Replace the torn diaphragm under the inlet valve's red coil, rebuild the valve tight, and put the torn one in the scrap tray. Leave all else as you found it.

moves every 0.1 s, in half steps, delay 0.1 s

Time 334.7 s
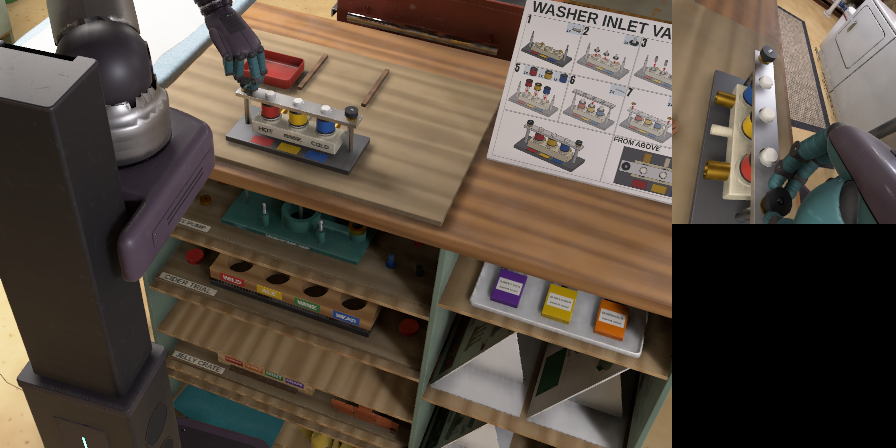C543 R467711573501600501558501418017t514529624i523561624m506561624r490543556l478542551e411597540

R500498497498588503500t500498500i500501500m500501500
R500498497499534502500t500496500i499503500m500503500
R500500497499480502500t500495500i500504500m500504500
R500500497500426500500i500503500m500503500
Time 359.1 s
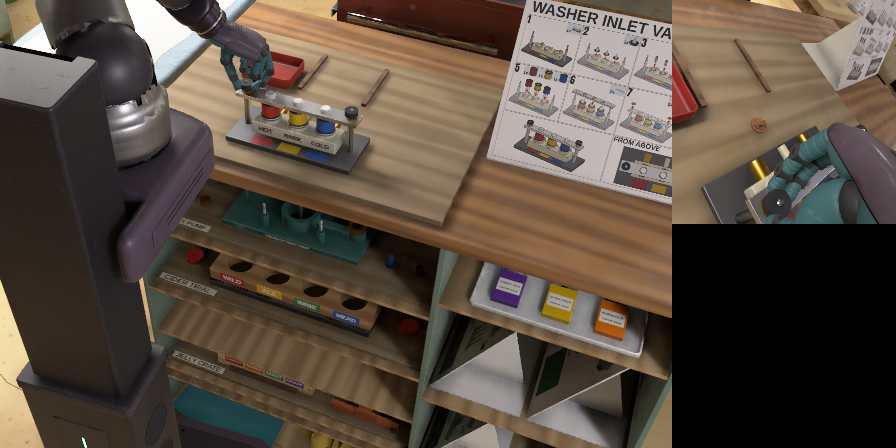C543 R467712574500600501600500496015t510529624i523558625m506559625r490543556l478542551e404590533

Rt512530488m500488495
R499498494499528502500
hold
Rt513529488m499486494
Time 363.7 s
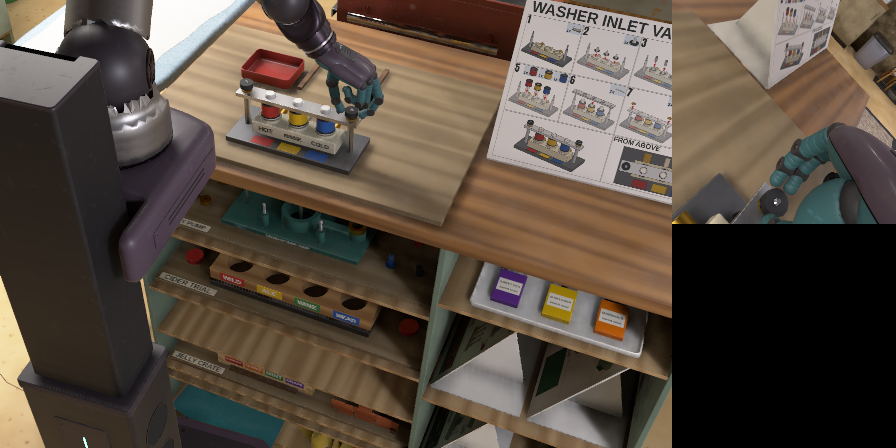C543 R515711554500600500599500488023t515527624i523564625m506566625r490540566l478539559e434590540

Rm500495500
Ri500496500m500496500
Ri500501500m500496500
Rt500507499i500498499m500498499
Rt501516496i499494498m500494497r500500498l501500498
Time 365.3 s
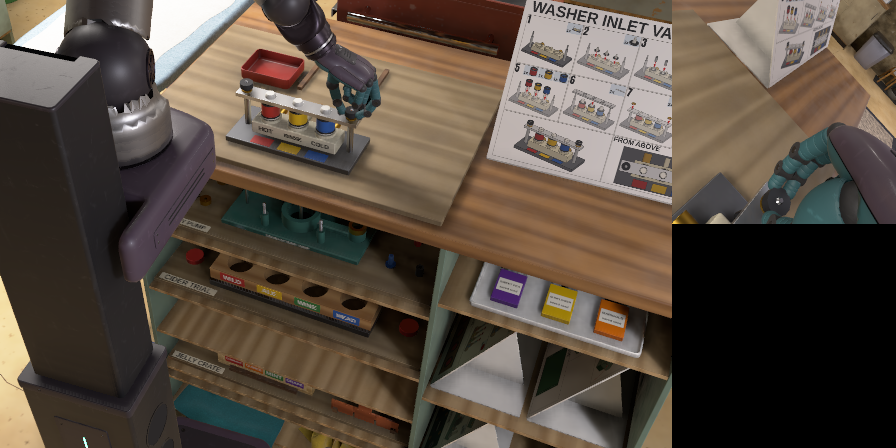C543 R515711554500600500599500487016t516529624i523560625m507561625r490541557l478541552e434591540

hold
R500500497
Rr499501499
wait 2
R497500498500512500500e506498499
R497500498500526500500
R497500498500542500500t501521493m499489495r500501500
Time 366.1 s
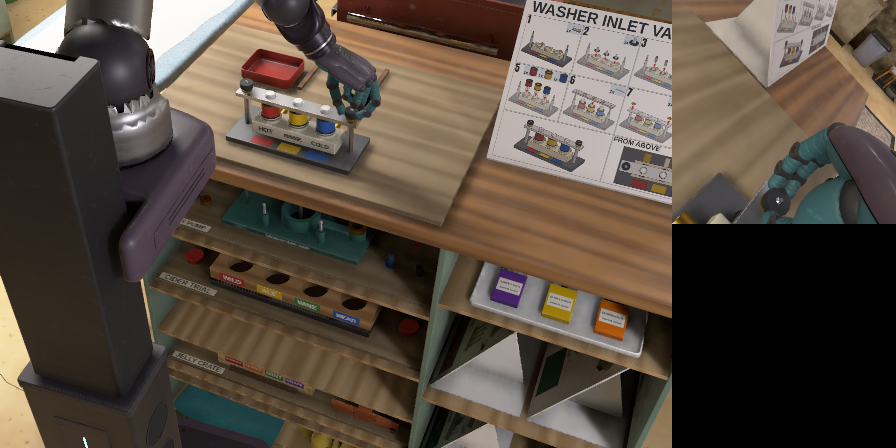C543 R515712554500600500599500485016t516530624i524560625m507561625r490542556l478541551e434591540

R500500497500550500500t502523492i498488496m499487494
R498500496500556500500t503526490i498487495m499485493
R498500496499558502500t505527490
R498500496499554502500
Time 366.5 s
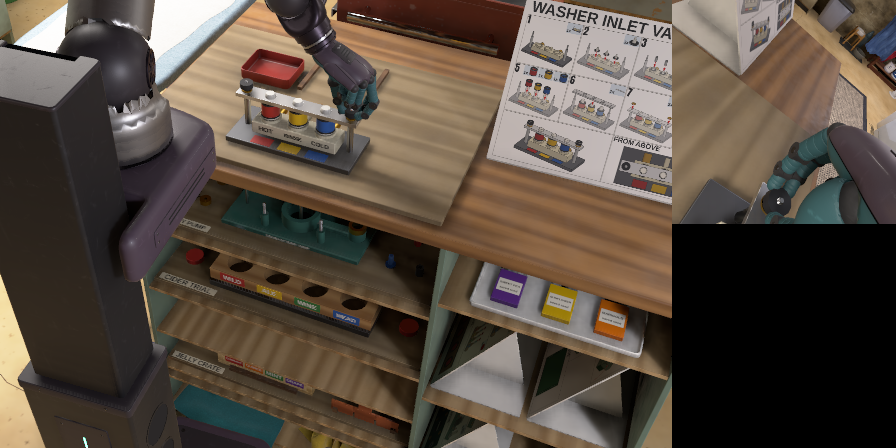C543 R515712554501600500590499456015t512530624i524559625m507562625r490543556l478541551e436592541

R498500496499548502500t507527490m498484493
R498500496502544501500
R498500496502540501500t509527490
R498500496500534500500
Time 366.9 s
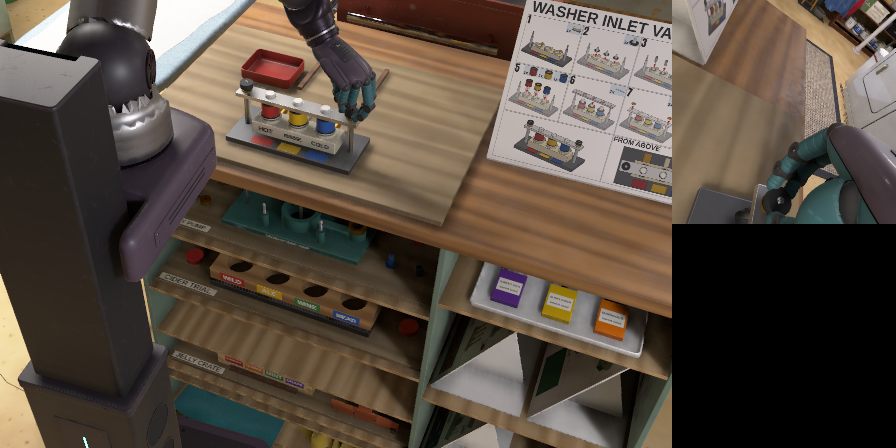C543 R515712554500600500578500437014t512531624i525559625m506561625r490543556l478541551e438594543

R498500496500526500500
R498500496499520502500
R498500496499516502500
R498500496500514500500t509527489i496487495m500486493
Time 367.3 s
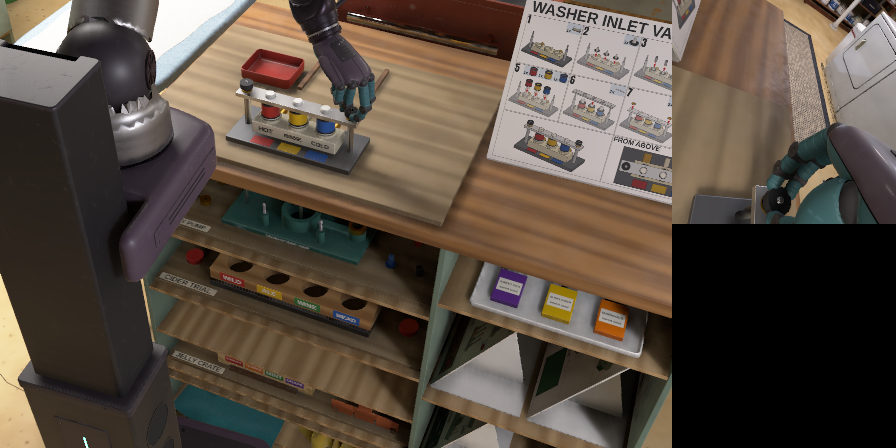C543 R515712554500600500568500427014t512531624i525559625m506561625r490543556l478541551e439596544

R498500496500514500500
R498500496500514500500
R498500496500514500500
R500500497500514500500
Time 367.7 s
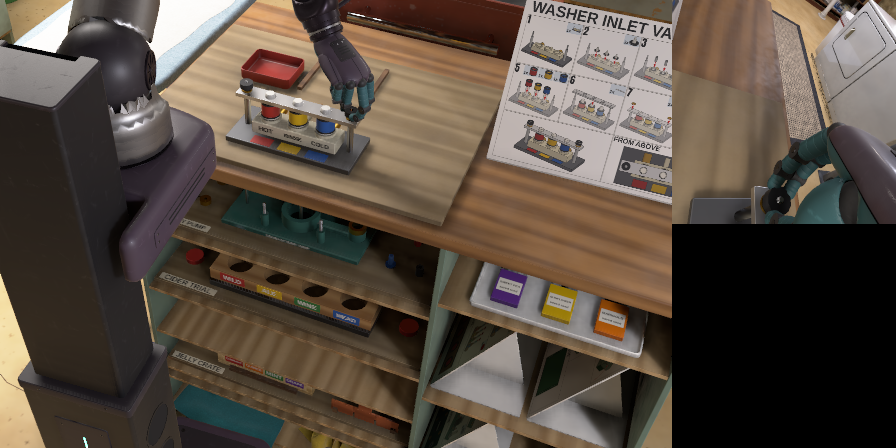C543 R515712554500600500563500422015t513531624i524560625m507561625r490543556l478541551e440597544

R498500496502514501500t509527489i497485494m499485493
R500500497502514501500
R498500496502514501500
R500500497500514500500
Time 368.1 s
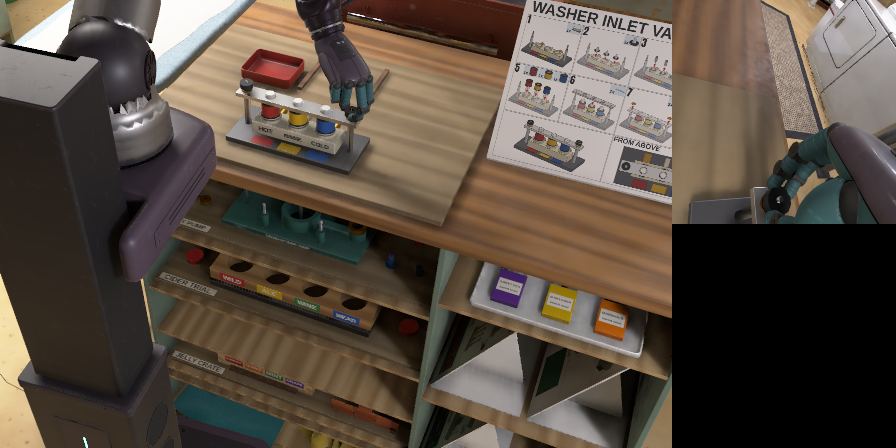C543 R515712554500600500556500417015t514531624i524560625m507561625r490543556l478541551e441598544

R500500497500514500500
R500500497500514500500t510527489
R500500497500514500500
R500498497500498500500
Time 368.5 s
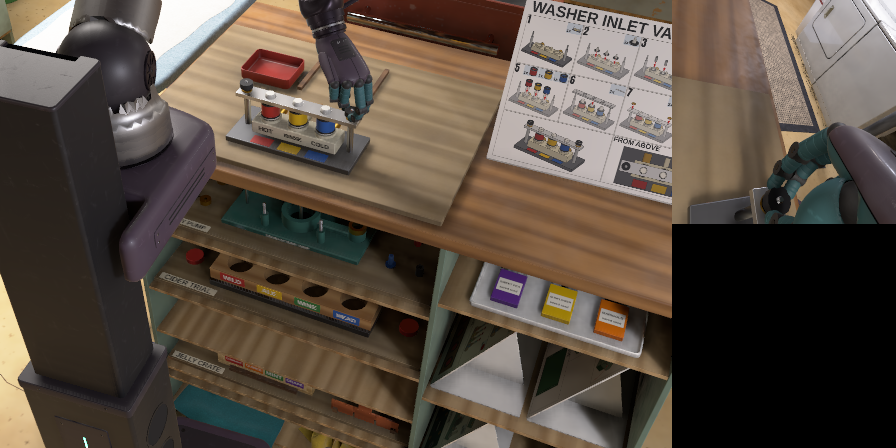C543 R515712554500600500550500413015t514531624i524560625m507561625r490543556l478541551e442599545

hold
hold
hold
hold
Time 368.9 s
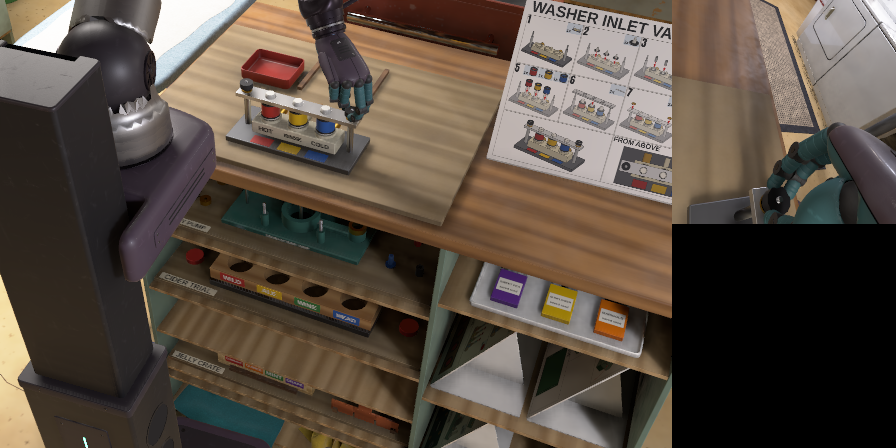C543 R515712554500600500552500415015t515531624i524560625m507561625r490543556l478541551e442599545

Rt507518494i497490497m499490496
Rt502504499i499498499m500498499
Rt500498500i500501500m500501500
Rt500497500i500503500m500503500
Rt501495500i500506500m500506500r500500501l500500501
Ri499507500m500506500r500499502l500499503
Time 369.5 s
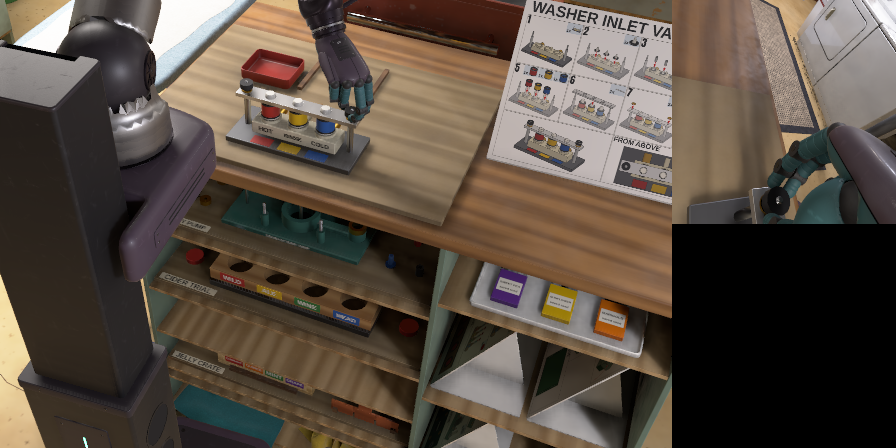C543 R515711554500600500552500415021t514528624i525563625m506563625r490543556l478541551e442598545

Rt501498500r500498506l501497504
R501500498i499502500m500501500r500499504l501498505
R501492498t500497500i500503500m500503500l500499503
R501470498r500500502l500500502
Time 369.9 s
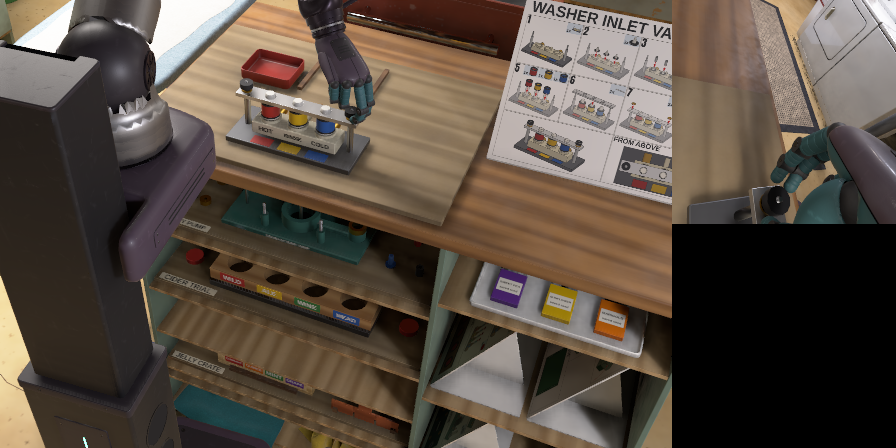C543 R515711554500600500552500415030t515524624i524569625m506569625r490541561l478539556e442598545

R501450498500494500500t500504500i500496500m500495500r500499505l500500504
R499450502500478500500t500505500i500495500m500495500
R496462505500456500500m500494500
R493480517500434500500t500503500i500496500
